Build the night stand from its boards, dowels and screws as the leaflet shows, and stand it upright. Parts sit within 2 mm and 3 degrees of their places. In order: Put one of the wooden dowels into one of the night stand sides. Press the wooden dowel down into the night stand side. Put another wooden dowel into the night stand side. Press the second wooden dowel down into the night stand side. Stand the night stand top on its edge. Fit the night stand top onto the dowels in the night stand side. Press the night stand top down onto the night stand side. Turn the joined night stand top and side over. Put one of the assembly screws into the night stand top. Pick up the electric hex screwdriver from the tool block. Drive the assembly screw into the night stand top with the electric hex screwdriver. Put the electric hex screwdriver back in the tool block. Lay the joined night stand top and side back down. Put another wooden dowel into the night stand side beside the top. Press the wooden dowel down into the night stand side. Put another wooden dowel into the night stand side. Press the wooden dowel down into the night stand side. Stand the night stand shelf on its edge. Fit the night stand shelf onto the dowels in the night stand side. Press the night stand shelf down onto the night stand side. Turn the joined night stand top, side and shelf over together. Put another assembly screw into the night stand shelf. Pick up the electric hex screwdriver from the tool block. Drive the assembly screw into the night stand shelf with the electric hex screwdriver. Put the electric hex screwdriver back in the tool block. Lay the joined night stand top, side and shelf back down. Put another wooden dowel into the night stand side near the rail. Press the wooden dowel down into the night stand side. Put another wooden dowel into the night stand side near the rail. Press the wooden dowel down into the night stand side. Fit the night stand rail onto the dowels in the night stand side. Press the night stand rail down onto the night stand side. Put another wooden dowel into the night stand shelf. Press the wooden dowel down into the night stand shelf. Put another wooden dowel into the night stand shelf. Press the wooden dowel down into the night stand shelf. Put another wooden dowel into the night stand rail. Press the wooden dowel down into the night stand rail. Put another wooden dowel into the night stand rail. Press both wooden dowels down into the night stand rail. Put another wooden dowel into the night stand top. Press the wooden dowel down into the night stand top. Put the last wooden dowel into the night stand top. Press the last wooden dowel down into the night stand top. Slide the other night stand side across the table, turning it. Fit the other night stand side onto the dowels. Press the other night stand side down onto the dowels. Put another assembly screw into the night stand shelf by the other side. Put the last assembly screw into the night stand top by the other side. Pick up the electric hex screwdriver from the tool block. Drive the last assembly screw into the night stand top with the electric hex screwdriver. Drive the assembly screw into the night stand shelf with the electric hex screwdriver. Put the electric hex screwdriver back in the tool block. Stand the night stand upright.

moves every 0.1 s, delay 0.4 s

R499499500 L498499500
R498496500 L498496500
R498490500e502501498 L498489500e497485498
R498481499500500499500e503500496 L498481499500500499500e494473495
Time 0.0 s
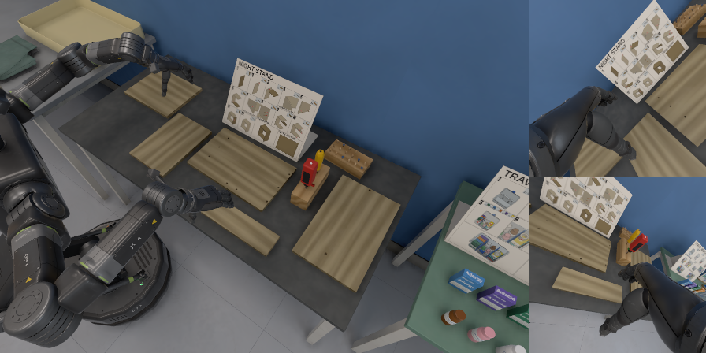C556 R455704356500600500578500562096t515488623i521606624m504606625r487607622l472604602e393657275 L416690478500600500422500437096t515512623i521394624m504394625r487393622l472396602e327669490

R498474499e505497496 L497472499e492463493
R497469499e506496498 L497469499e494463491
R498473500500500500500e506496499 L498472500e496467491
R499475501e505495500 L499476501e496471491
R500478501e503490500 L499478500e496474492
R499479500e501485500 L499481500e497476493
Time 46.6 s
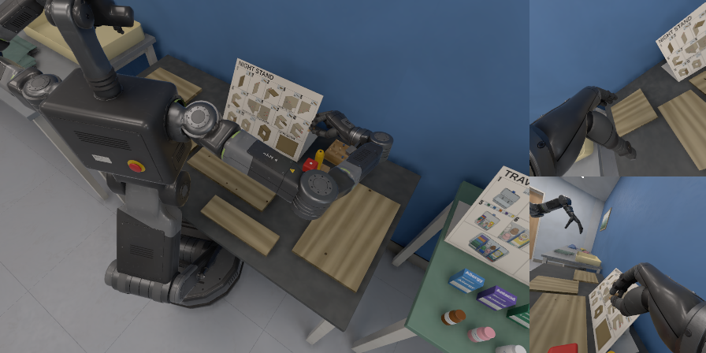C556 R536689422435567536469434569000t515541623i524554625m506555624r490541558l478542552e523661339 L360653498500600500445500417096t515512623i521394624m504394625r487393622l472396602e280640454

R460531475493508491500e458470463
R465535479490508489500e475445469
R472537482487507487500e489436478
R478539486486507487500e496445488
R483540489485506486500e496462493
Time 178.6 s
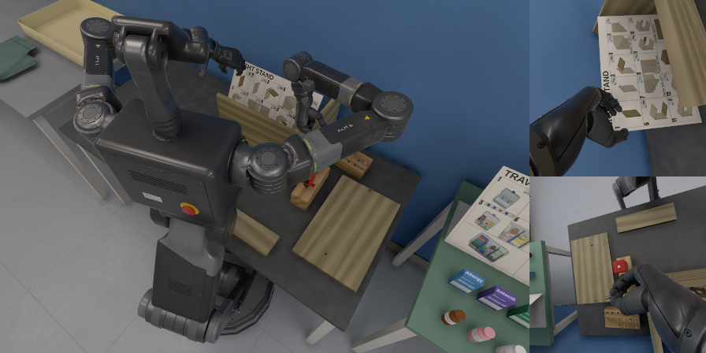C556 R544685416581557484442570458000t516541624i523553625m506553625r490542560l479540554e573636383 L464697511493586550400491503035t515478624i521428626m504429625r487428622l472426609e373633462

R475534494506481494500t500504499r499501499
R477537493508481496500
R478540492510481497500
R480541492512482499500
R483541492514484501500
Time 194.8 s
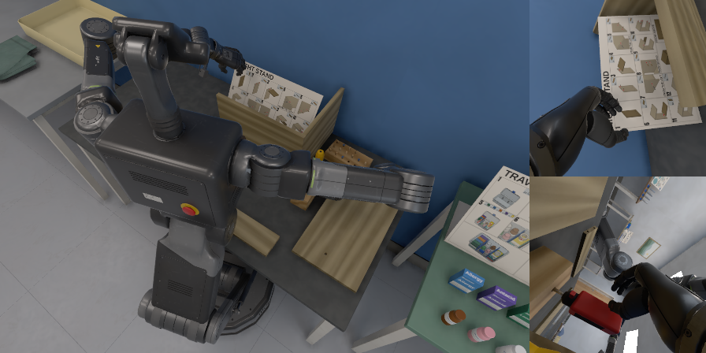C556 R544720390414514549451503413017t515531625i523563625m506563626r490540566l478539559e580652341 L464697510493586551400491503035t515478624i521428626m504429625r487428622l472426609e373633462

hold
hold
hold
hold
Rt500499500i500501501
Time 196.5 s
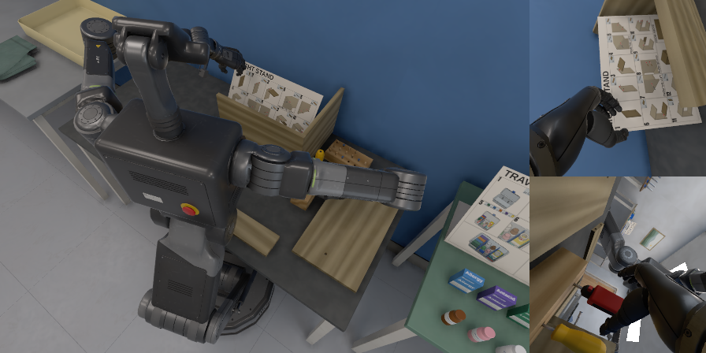C556 R550725394418514555445500417096t515489623i521605624m504606625r487605622l472599605e580658345 L464697510493586550400491503035t515478624i521428626m504429625r487428622l472426609e373633462

R479501512i500492499m500489500r500488500l500496502
R476502514i500498499m500494500r500495500l500497501
R475502515500499500500i500496500m500496500r500496500l500497501
R476502514t500501498e499508507
R477501513t500499500i500495500m500498500e499508506
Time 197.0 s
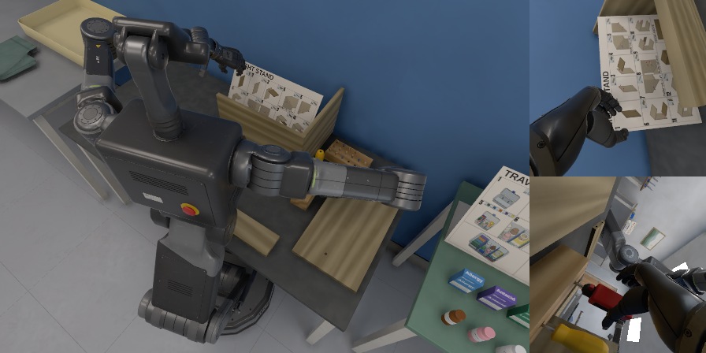C556 R546725397417514555445500417078t515500624i521593626m504593625r487595622l473594607e580658345 L464697510493586551400491503035t515478624i521428626m504429625r487428622l472426609e373633462

R480501511t500501500i500499500m499500500e499506504
R482500511l500499501e499504506
R484500509m500501500e499505505
R488499507l500499500
R492499504l500501500
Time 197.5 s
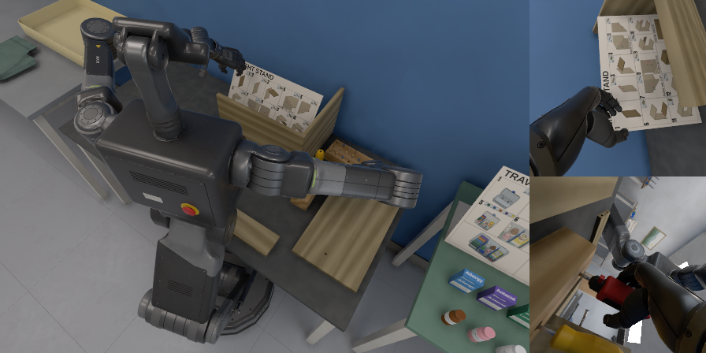C556 R535727404417514554446500416068t515504625i521587625m504588625r488589622l472591608e579661348 L464697511493586550400491503035t515478624i521428626m504429625r487428622l472426609e373633462

Rl500502499
Rl500502499
R498499500l500502499
Rl499505499
hold
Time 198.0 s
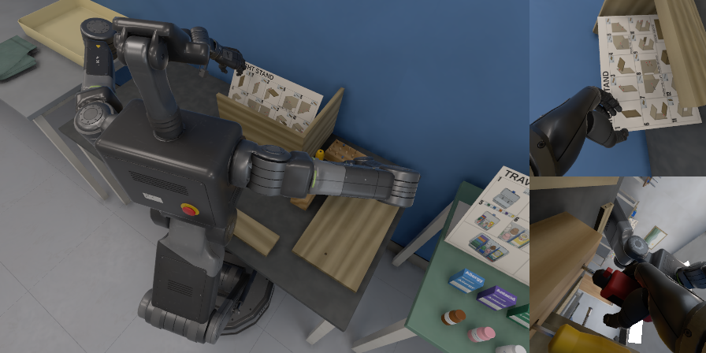C556 R530727407417514554445500416068t515505625i521588625m504589625r488589622l473588609e579662350 L464697510493586550400491503035t515478624i521428626m504429625r487428622l472426609e373633462

hold
Rl500501500
R498499499l500499500
hold
hold
hold
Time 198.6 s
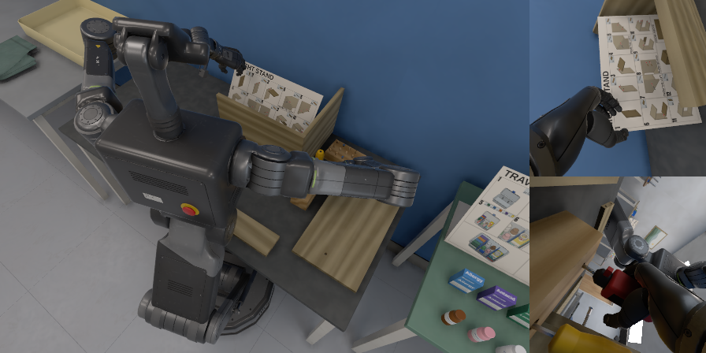C556 R530727408417514554445500416068t515505625i521588625m504589625r488589622l472592608e579662350 L464697510493586550400491503035t515478624i521428626m504429625r487428622l472426609e373633462

Rt500501500i500498500m500498500r500498500
Rt500504500i500495500m500495500r500495500
Ri500495500r500495500
Rt500504500i500495500m500495500r500495500
Rt500504500i500495500m500495500r500495500
Rt500504500i500495500m500495500r500495500
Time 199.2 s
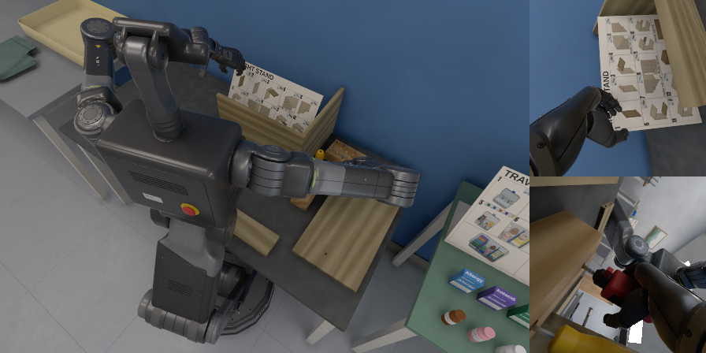C556 R529727407417514554445500416068t515505625i521587625m504588625r488589622l473588610e579662350 L464697510493586551400491503035t515478624i521428626m504429625r487428622l472426609e373633462

Rt500504500i500495500m500495500r500495500
Rt500504500i500495500m500495500r500495500
Rt500504500i500495500m500495500r500495500
Rt500504500i500495500m500496500r500495500
Rt500504500i500495500m500496500r500495500
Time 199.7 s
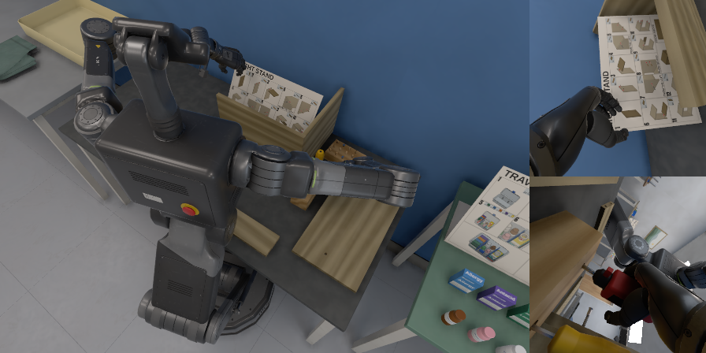C556 R529727407417514554445500416053t515511625i521579625m504580625r488580622l473588610e579662350 L464697510493586551400491503035t515478624i521428626m504429625r487428622l472426609e373633462

Rt500504500i500495500m500496500r500495500
Rt500504500i500495500m500496500r500495500
Rt500505500i500495500m500496500r500495500
Rt500505500i500495500m500496500r500495500
Rt500505500i500495500m500496500r500495500
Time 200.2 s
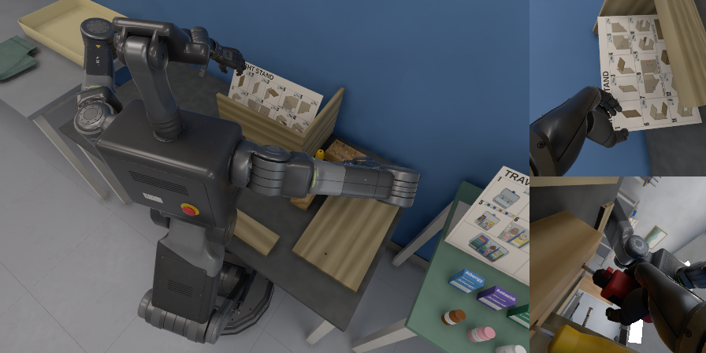C556 R529727407417514554445500416040t515517625i521571625m504573625r488573622l473588610e579662350 L464697510493586551400491503035t515478624i521428626m504429625r487428622l472426609e373633462

Rt500505500i500495500m500496500r500495500
Rt500505500i500495500m500496500r500495500
Rt500499500i500495500m500496500r500495500
Ri500500499m500496500r500495500
Ri500500499m500496500r500495500
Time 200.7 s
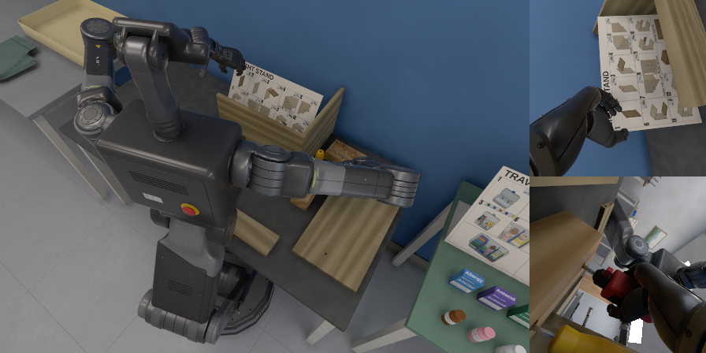C556 R529727407417514554445500416026t515524625i521563625m504567625r488565622l473588610e579662350 L464697510493586551400491503035t515478624i521428626m504429625r487428622l472426609e373633462

Rm500496500r500495500
Rm500495500r500495500
Ri500501500m500495500r500495500
Rt500501500m500495500
Rm500495500r500499499
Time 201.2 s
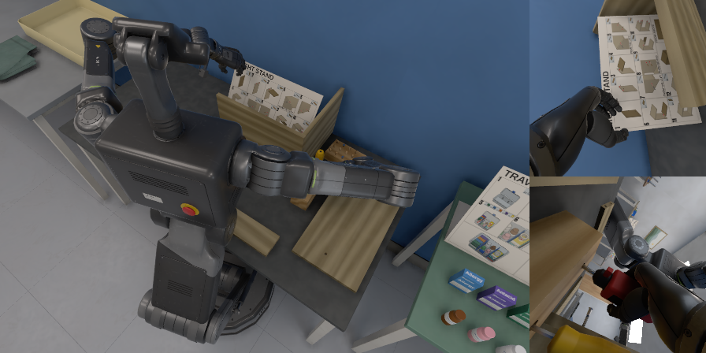C556 R529727407417514554445500416022t515523625i521561625m504560625r488557622l473588610e579662350 L464697510493586551400491503035t515478624i521429626m504429625r487428622l472426609e373633462

Rt501510498i500497499m500499499r500501499l500502499
Rt503531489i499486495m500495496l500501500
Rt506547477i499477490m500491494r500497498l501500500
Rt507547473i499475488m501489494r501492496l500499500
Rt506542476m501493496r501491496l500496501
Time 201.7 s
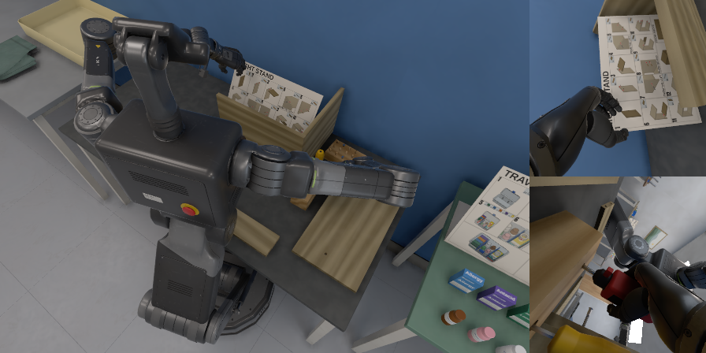C556 R529727407417514554445500416019t515523625i521562625m504553625r488552622l472588610e579662350 L464697510493586551400491503035t515478624i521428626m504429625r487428622l472426609e373633462

Rt504540477m500495497r501493497l500496501
Rt504539478r501494498l500496501
Rl501497500
hold
hold
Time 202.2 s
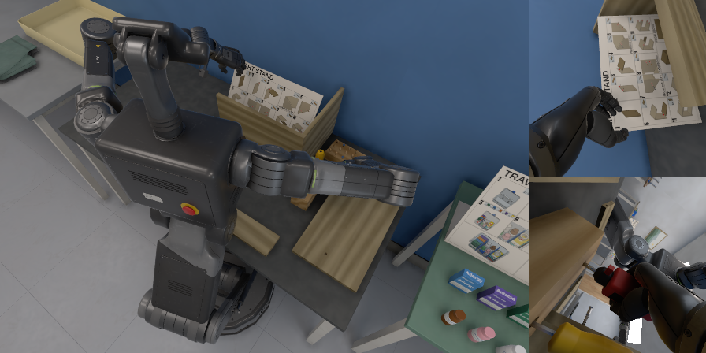C556 R529727408417513554445501416002t517535621i521557623m506547621r488551620l472587610e579663350 L464697511493586550400491503035t515478624i521428626m504429625r487428622l472426609e373633462

R499494498 L499496502t500505500i500495500m500495500r500495500l501495500
R499489498 L499493505t500510500i500490500m500490500r500490500l501489500
R499482499 L500488509t500510500i500490500m500490500r500490500
R499478500 L500486511l500494500
R499473500 L500485512
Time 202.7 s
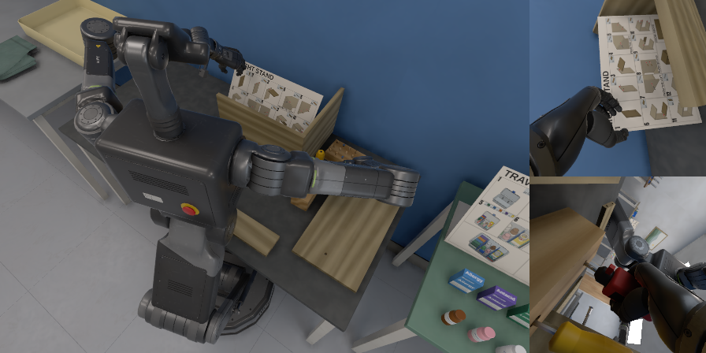C556 R529727408417513554446501416002t516535621i520557622m505546620r488551620l473584610e579663350 L464697511493586550400491503035t515478624i521428626m504428625r487428622l472426609e373633462

R498470499 L500486512501500499500
R499467499t503539479m500496499r501493497 L500488510
R499465499 L499489509
R499466499 L499490508
R499468499 L499490508
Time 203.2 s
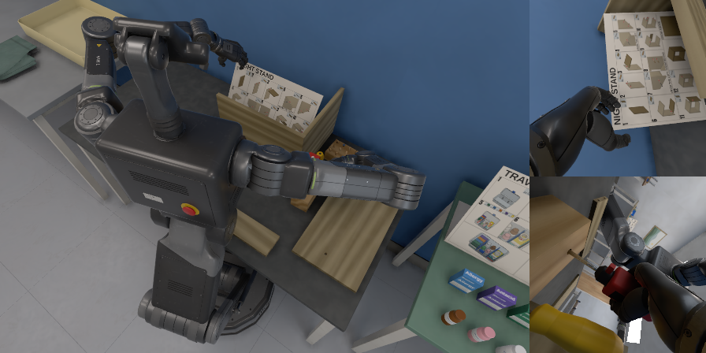C556 R529718408417514554445501416002t517535621i520558623m505547620r488551620l473584610e580659347 L465692516493586550400491503056t514489624i521418626m504418625r487417622l473415609e374632462

R499474499m501495496r501494497 L500492506
R499481499 L499494504500499500500e504494500
L499496502e503495500
R499495500t502538480m500496499r500495498
hold
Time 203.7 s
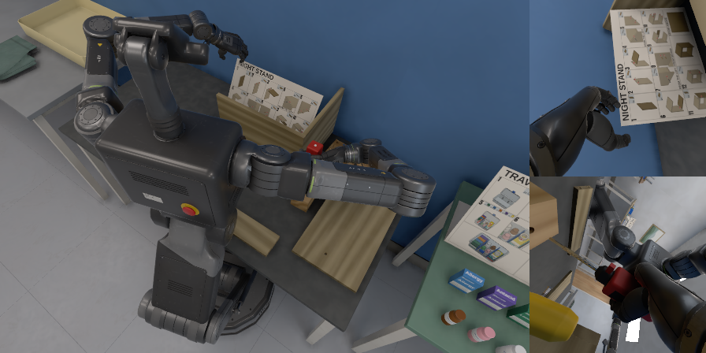C556 R529703407417514554445500416002t517535621i520558623m504547622r488551620l473584610e580653340 L465688520494586551400491503056t514489624i521418626m504418625r487417622l473415609e376632462

hold
hold
hold
Rt502538480m500494497l501500500
B497501494
B493502483
